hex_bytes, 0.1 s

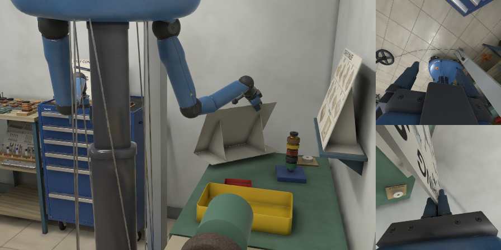R 367 472 1986, 39 67 63, -41 -49 77, 7. L -554 562 1999, 0 100 0, 99 0 13, 94. Base. Camera 1568, 0 28 96, 100 -2 0

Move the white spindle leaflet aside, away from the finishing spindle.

7FC8028338657AC873FFF800800800800800800000800800800
